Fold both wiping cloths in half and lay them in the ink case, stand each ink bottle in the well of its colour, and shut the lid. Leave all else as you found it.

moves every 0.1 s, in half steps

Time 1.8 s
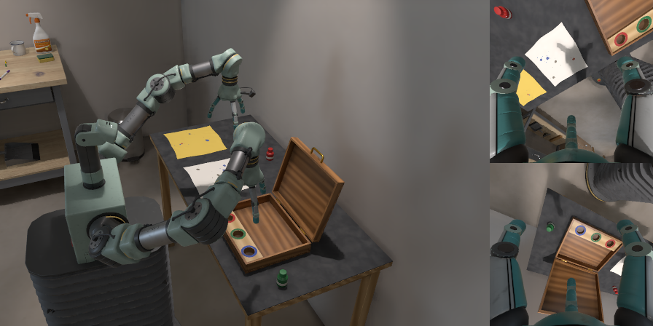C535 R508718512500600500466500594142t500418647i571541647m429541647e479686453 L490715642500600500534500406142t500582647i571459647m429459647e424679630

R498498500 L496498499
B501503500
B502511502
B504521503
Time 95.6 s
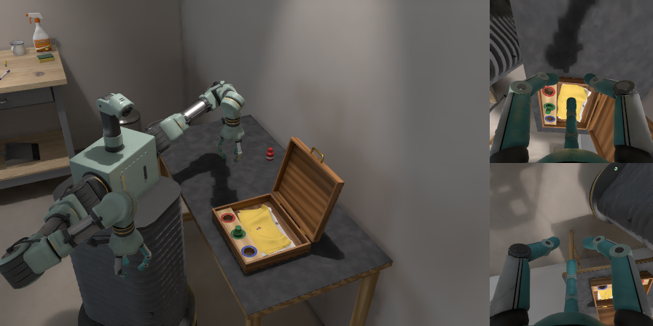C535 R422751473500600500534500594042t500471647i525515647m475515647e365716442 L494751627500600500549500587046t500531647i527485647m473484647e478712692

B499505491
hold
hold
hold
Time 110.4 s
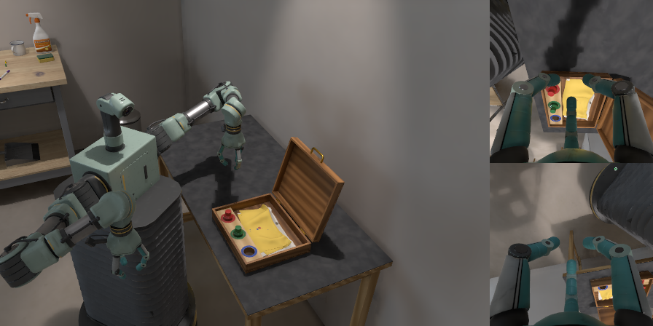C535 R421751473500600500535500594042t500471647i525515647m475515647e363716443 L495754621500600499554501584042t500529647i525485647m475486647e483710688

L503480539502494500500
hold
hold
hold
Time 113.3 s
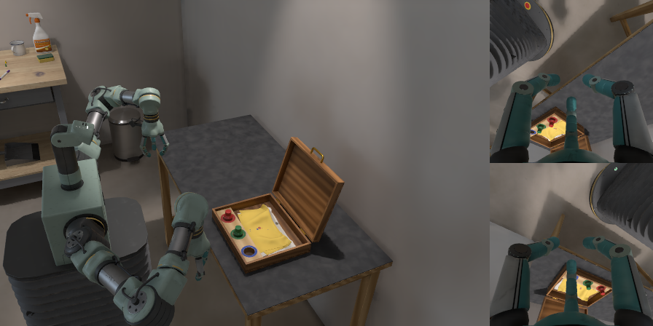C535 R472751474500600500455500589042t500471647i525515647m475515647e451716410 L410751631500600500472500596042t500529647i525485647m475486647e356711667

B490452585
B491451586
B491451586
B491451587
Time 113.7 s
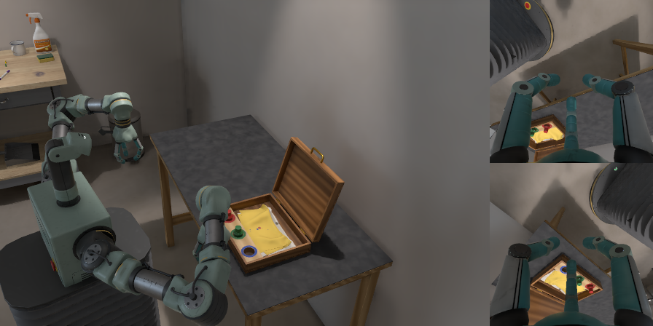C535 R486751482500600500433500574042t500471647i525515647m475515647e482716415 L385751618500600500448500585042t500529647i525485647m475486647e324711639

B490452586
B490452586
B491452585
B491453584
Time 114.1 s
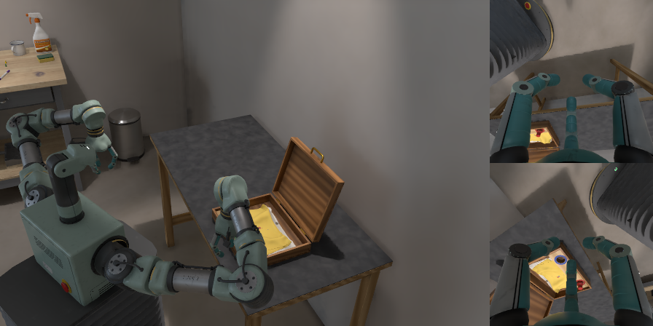C535 R497751494500600500416500554042t500471647i525515647m475515647e511716429 L365751600500600500428500569042t500529647i525485647m475486647e300711604

B491454582
B491454580
B491456578
B491458575
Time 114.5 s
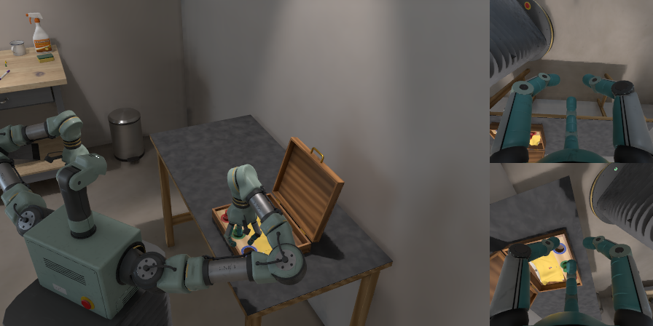C535 R505751508500600500406500533042t500471647i525515647m475515647e534716447 L351751578500600500413500550042t500529647i525485647m475486647e287711566

B492459572
B492461570
B492463567
B492465563
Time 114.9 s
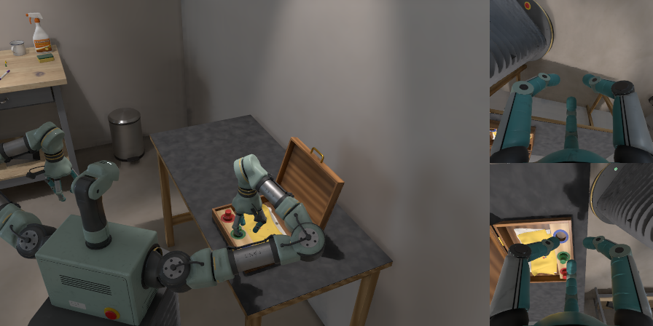C535 R508751520500600500401500513042t500471647i525515647m475515647e549716468 L343751558500600499405500531042t500529647i525485647m475486647e283711532

B493467558
B493469554
B493471551
B494474547
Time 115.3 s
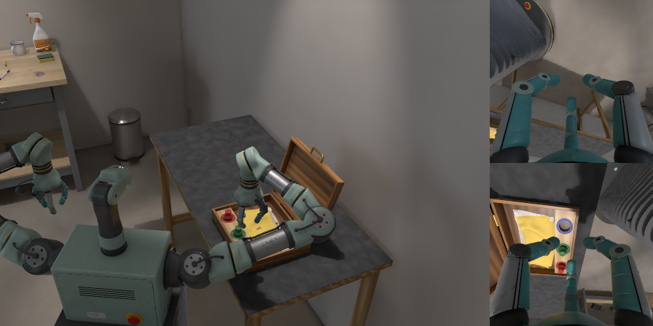C535 R510751531500600500400500496042t500471647i525515647m475515647e559716486 L341751540500600499401500515042t500529647i525485647m475486647e285711504

B495477541
B495480536
B496482532
B497485527
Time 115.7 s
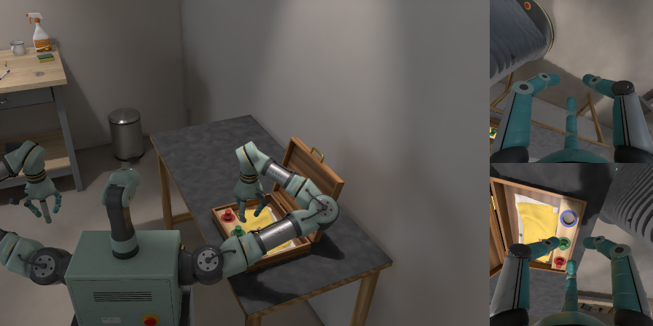C535 R509751537500600500401500486042t500471647i525515647m475515647e563716499 L340751529500600499400500504042t500529647i525485647m475486647e289711486

B497488521
B497491516
B498494511
hold
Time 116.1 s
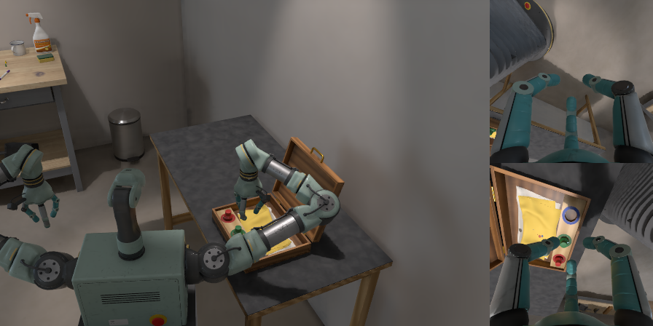C535 R509751540500600500402500481042t500471647i525515647m475515647e565716505 L341751525500600499400500500042t500529647i525485647m475486647e292711478

hold
hold
hold
hold
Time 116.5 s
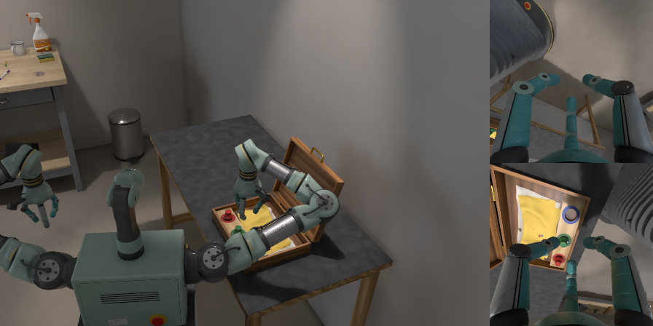C535 R509751540500600500402500481042t500471647i525515647m475515647e565716505 L340751525500600499400500500042t500529647i525485647m475486647e292711478

R505498497i501500500m499500500
R518504491t500495500i505502500m495502500
R538512482
R566524471
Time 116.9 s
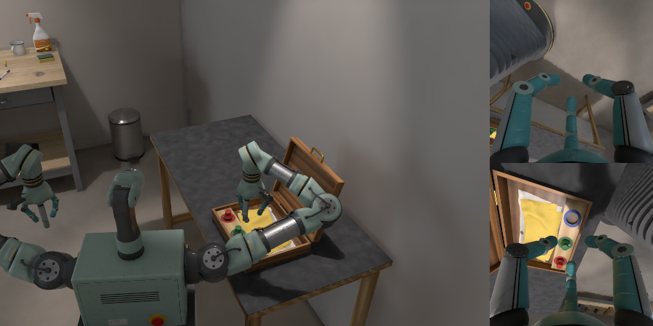C535 R513752539500600500402500482050t500467647i529516647m471516647e566718503 L340751525500600499400500500042t500529647i525485647m475486647e292711478

R592532462
R608538454
R614542451
R614542451
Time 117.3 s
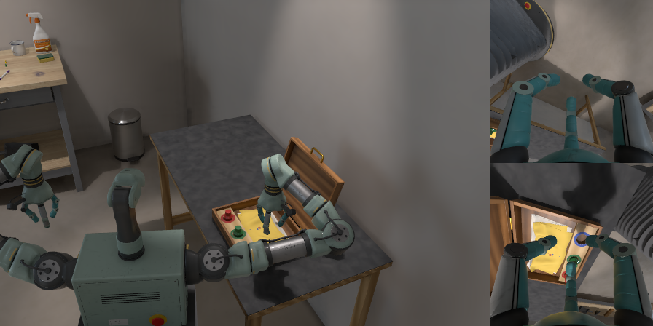C535 R532760531499600500402500481052t500466647i530517647m470517647e574728486 L340751525500600499400500500042t500529647i525485647m475486647e292711478

R616542454500498500500
R619540460504490501500
R621536469508482503500e504540395 Le502498502
R625530482515466507500e500518400
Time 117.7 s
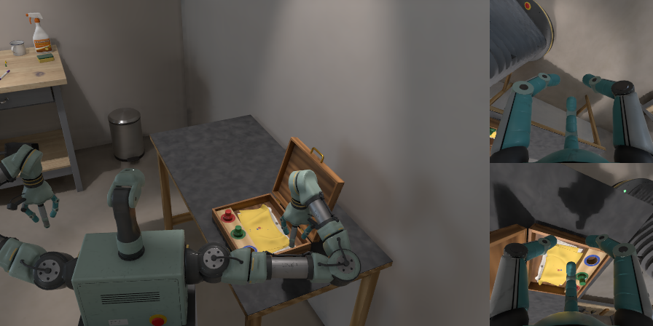C535 R553767525497600503403498474052t500466647i530517647m470517647e576740467 L340751525500600499400500500042t500529647i525485647m475486647e292711478

R627520496523454508500e496506410
R618512509529444509500e495506438
R608506519533440508500
R595504527538438505500
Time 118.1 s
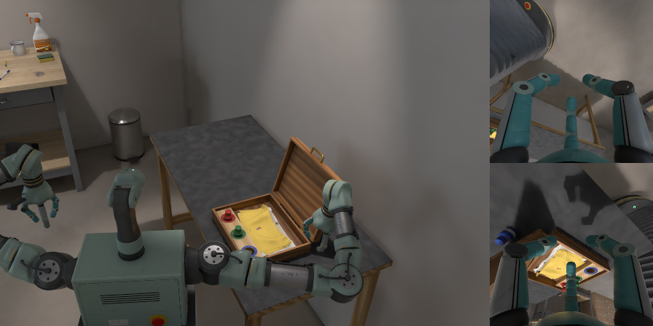C535 R573770527487598517418499443052t500466647i530517647m470517647e576741454 L340751525500600499400500500042t500529647i525485647m475486647e292711478

R588500532540438503500
R581498535542438501500
R579498534543438500500e501508516
R575500536545440496500
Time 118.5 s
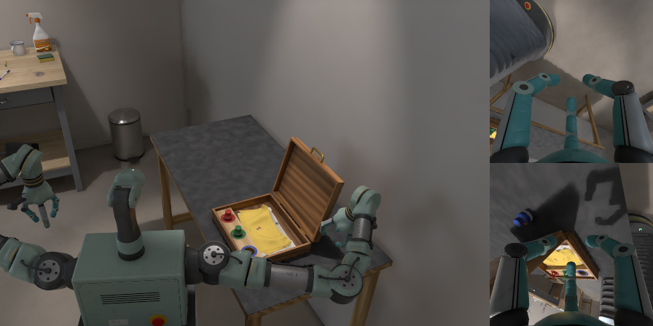C535 R588770534475591534444515418052t500466647i530517647m470517647e576742454 L341751525500600499400500500042t500529647i525485647m475486647e292711478

R568502539546442492500
R557504543548444490500
R549508545549446488500
R536510551551448487500
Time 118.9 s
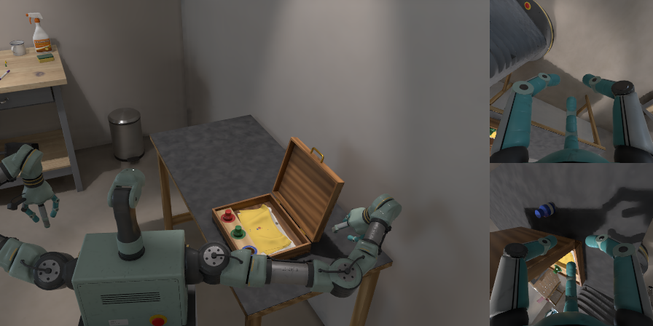C535 R598771542465580548475542413052t500466647i530517647m470517647e576742460 L341751525500600499400500500042t500529647i525485647m475486647e292711478

R525514555554452483500
R509518563554454481500
R494524566554456479500
R481528572557458478500
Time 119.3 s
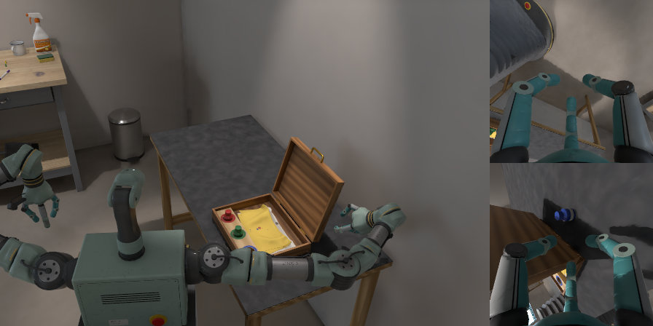C535 R599775554457566561505569428052t500466647i530517647m470517647e576742467 L341751525500600499400500500042t500529647i525485647m475486647e292711478

R473530574557460478500
R471530574553466479500
R470528568544474481500
R472524552529484487500
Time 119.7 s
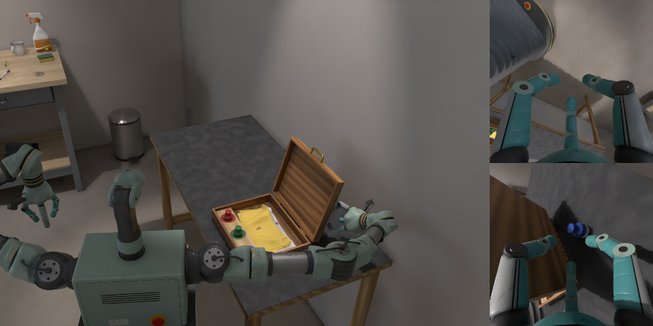C535 R594781568450552569527585455052t500466647i530517647m470517647e576741474 L341751525500600499400500500042t500529647i525485647m475486647e292711478

R478518535
R485510518
R491502506502500500500
hold
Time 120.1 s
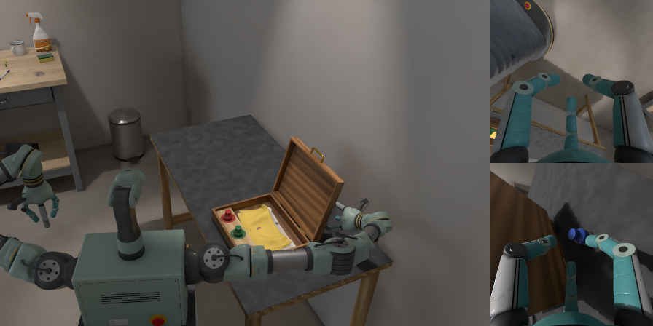C535 R592783571450550571529586459052t500466647i530517647m470517647e576740478 L341751525500600499400500500042t500529647i525485647m475486647e292711478

hold
R498496498
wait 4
R496494497
hold
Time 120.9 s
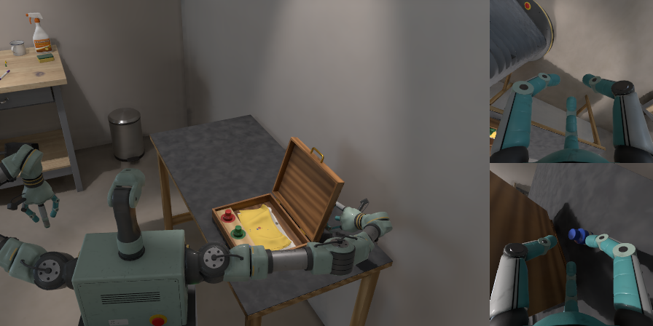C535 R591783571450550571529587459052t500466647i530517647m470517647e576740478 L341751525500600499400500500042t500529647i525485647m475486647e292711478

hold
hold
R490500508
R482506519
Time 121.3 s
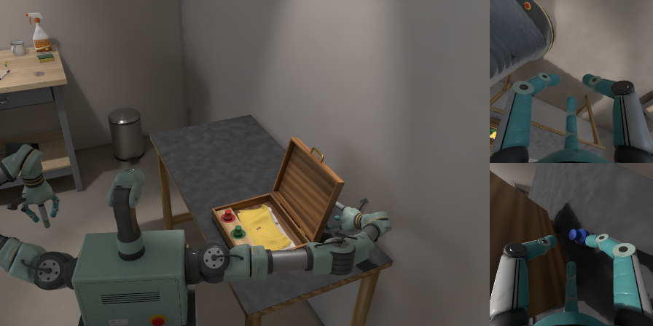C535 R591783572450550571528587459052t500466647i530517647m470517647e576740478 L341751525500600499400500500042t500529647i525485647m475486647e292711478

R474512532
R471516539502500498500
R470520541
R471520537e495498530 Le500500502
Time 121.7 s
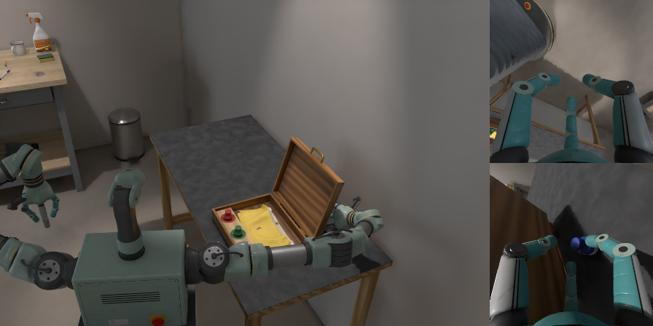C535 R586787579450550571529587460052t500466647i530517647m470517647e575738483 L341751525500600499400500500042t500529647i525485647m475486647e292711478

R477518528e495502526
R480514519e496504520
R490504510e498500514
Re499500508
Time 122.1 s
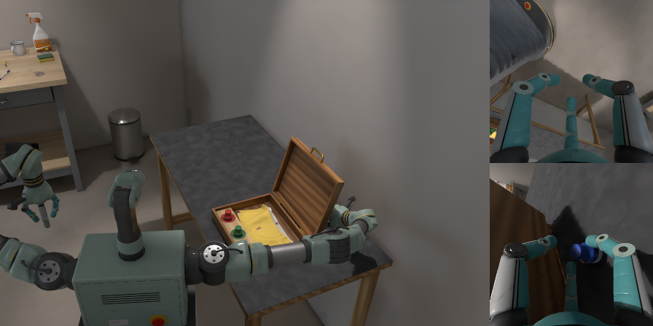C535 R583789583450550571529587460052t500466647i530517647m470517647e574738486 L341751525500600499400500500042t500529647i525485647m475486647e292711478

R498496500
hold
hold
Ri492496500m508496500
Ri492496502m508496502
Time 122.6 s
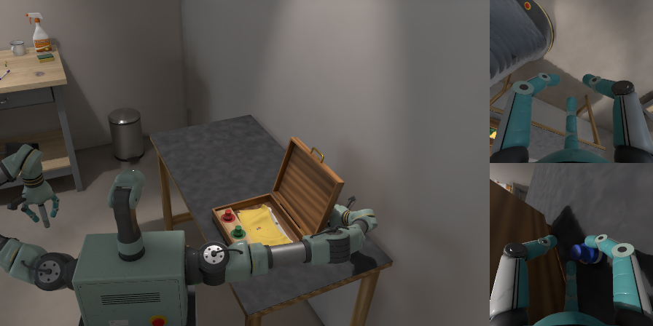C535 R583789583450550571529587460047t500466647i527515647m473515647e574738486 L341751525500600499400500500042t500529647i525485647m475486647e292711478

Ri492496502m508496502
Ri490494501m509495501
Ri488493499m512493499
Ri487492497m513493497
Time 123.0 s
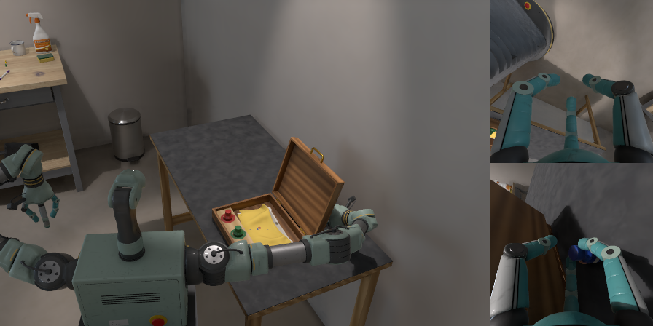C535 R583790583450550571529587460034t500466647i518509649m482510649e574738486 L341751525500600499400500500042t500529647i525485647m475486647e292711478

Ri485492495m514492496
Ri484494494m515494495
Ri485496494m515496495
Ri485498495m515498495
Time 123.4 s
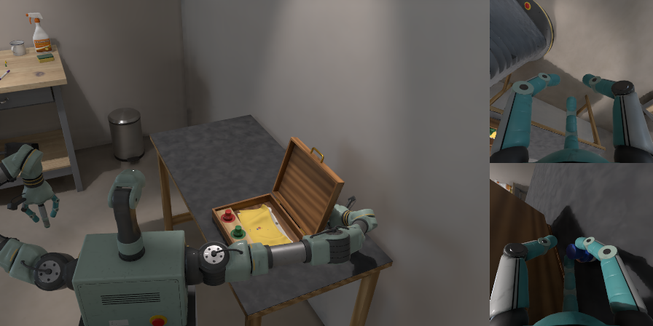C535 R583790583450550571529587460031t500466647i517506649m482506650e574738486 L341751525500600499400500500042t500529647i525485647m475486647e292711478

hold
hold
R501478494500502500500
R507462485498502500500
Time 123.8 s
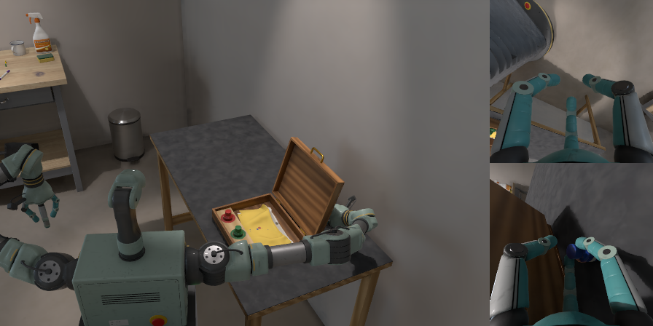C535 R584788583450550571529587459031t500466647i518506650m482506650e574738486 L341751525500600499400500500042t500529647i525485647m475486647e292711478

R526446458
R543442430500498500500
R553442408500494500500
R553446396498488500500
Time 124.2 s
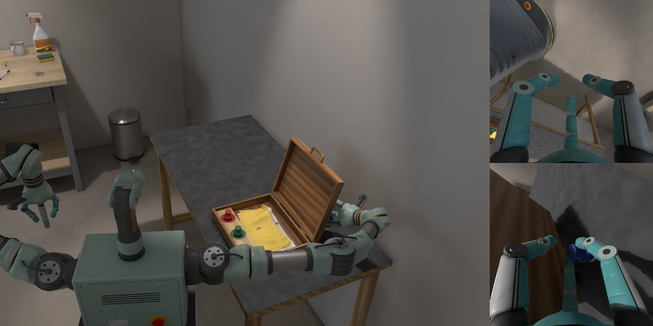C535 R591779571450550570530586459031t500466647i518506650m482506650e576740477 L341751525500600499400500500042t500529647i525485647m475486647e292711478

R544448388496482497500
R529452385496476497500
R494458387496472497500
R456468395496468499500
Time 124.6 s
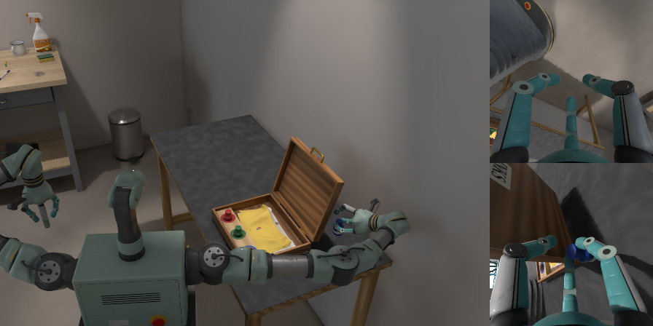C535 R595771551441553562536585462031t500466647i518506650m482506650e576741470 L341751525500600499400500500042t500529647i525485647m475486647e292711478

R421478409498466500500
R398486423500466500500
R386492435500468502500
R378494444502470502500e488528429
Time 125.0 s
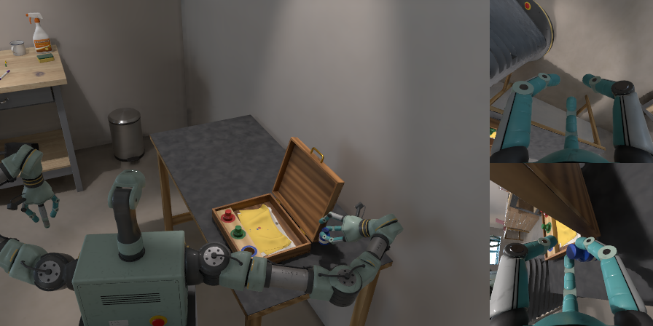C535 R578770538431553549543585469031t500466647i518506650m482506650e576745455 L341751525500600499400500500042t500529647i525485647m475486647e292711478

R374494455501474504500e487530439
R370494467501476504500e488532455
R367492484501478504500e489528470
R366490500501482504500e493524484
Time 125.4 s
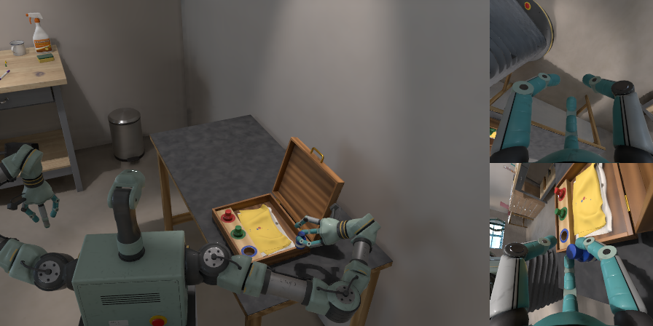C535 R555769533424552540546586476031t500466647i518506650m482506650e573750446 L341751525500600499400500500042t500529647i525485647m475486647e292711478

R368488521501488504500e499516506
R373486538502492502500e504510525
R377484551502496502500e507502538
R378484557e511490553
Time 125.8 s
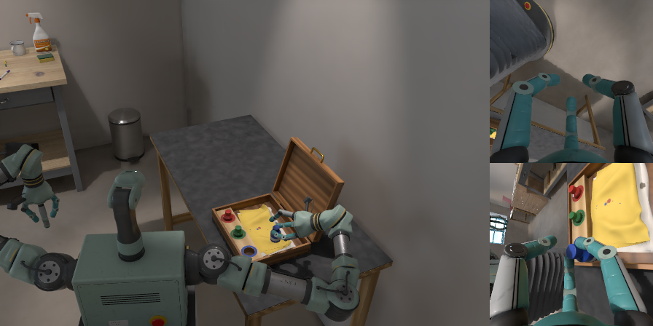C535 R533767540422551537546586478031t500466647i518506650m482506650e573753448 L340751525500600499400500500042t500529647i525485647m475486647e292711478

R380486560e511484561
R384492557
R406512546
R434536531
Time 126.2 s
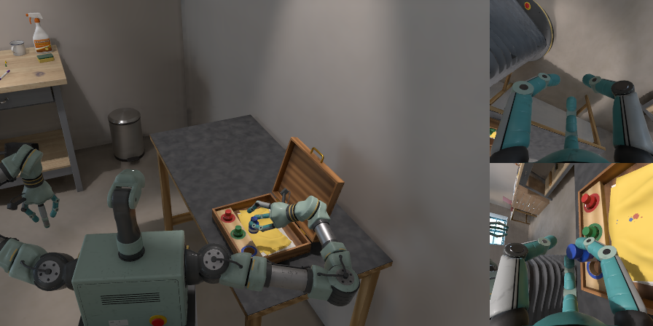C535 R515768549422551537546586478031t500466647i518506650m482506650e575749459 L340751525500600499400500500042t500529647i525485647m475486647e292711478

R463546516
R483542505
R496524499
R498510498
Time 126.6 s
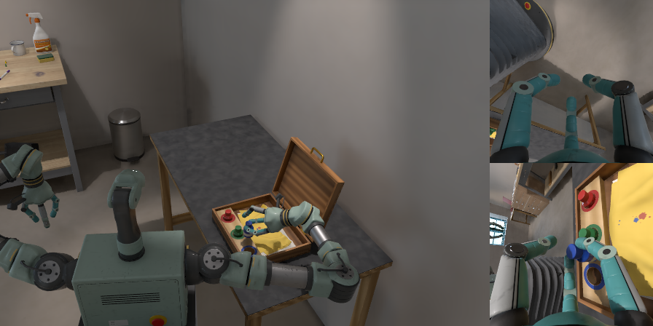C535 R512775551422550537545587479031t500466647i518506650m482506650e576748461 L340751525500600499400500500042t500529647i525485647m475486647e292711478

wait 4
R500498498
hold
hold
R500498498
hold
hold
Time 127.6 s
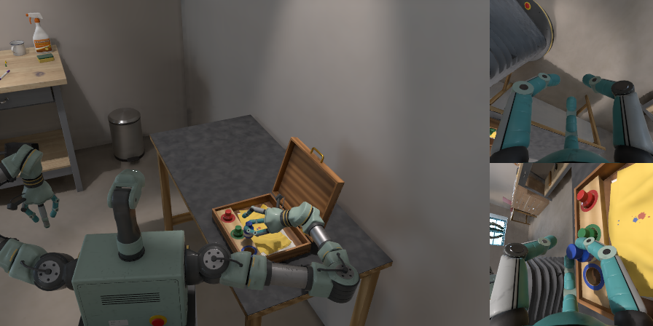C535 R512775551422550537545587478031t500466647i518506650m482506650e576748461 L340751525500600499400500500042t500529647i525485647m475486647e292711478

R500500480
R501502462
R502506443e491528446
R503508436e487534439
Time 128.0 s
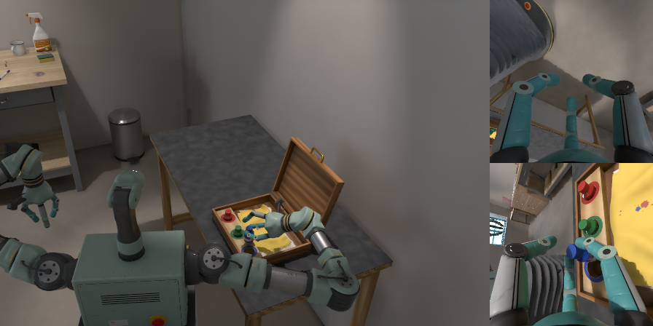C535 R513776544422550537545587478031t500466647i518506650m482506650e575750455 L340751525500600499400500500042t500529647i525485647m475486647e292711478

R503514438
R503520450
R502528468
R501530484
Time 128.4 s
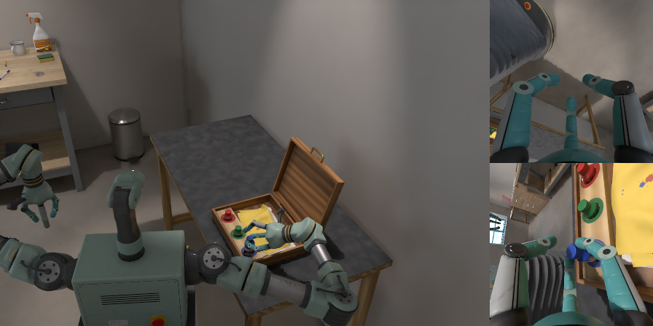C535 R513780536422550537545587479031t500466647i518506650m482506650e572755446 L340751525500600499400500500042t500529647i525485647m475486647e292711478

R499530494
R498528498
R498528498
R500524498
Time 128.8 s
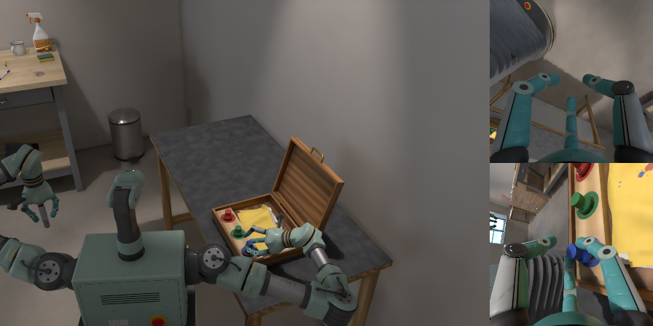C535 R513786536422550537545587478031t500466647i518506650m482506650e572756445 L340751525500600499400500500042t500529647i525485647m475486647e292711478

R500516498
hold
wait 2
Ri489498496m511498496
Ri496499499m504499499
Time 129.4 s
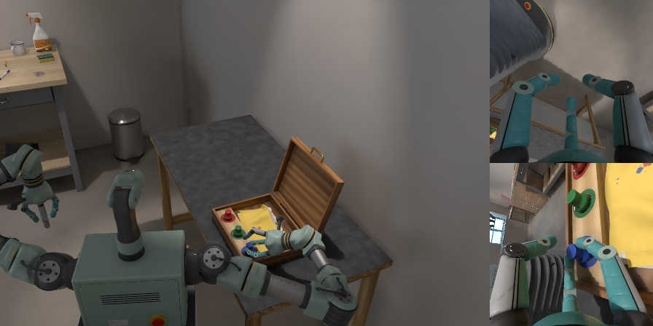C535 R513788536422550537545587478032t500466647i518506650m482506650e572756445 L340751525500600499400500500042t500529647i525485647m475486647e292711478

Rt500499500i501500500m499500500
Rt500497500i502501500m498501500
Rt500496500i502502499m497502499
Rt500498500i502502499
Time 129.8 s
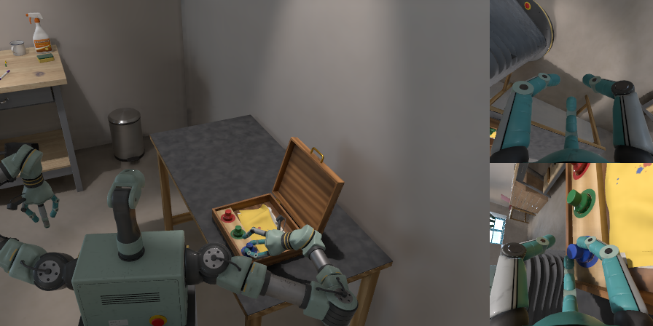C535 R513787536422550537545587478037t500463647i520507650m480507649e572756445 L340751525500600499400500500042t500529647i525485647m475486647e292711478

Rt500502500
Rt500505500m499501500
R500494498t500506500
R500478498t500507500i502503499m498503499
